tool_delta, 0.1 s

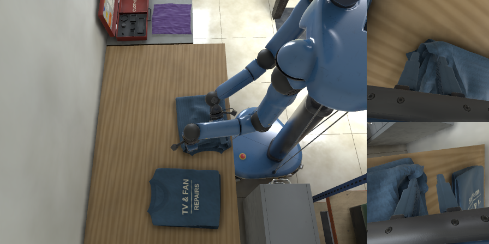R 158 1439 510, 24 63 -74, 2 -76 -65, 30. L -20 1447 476, -8 100 2, -33 -5 94, 30. Base. Camera 1499, -3 92 39, 100 3 0

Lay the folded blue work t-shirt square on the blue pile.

R498509500496503501500 L503493495501500496503 B500500500
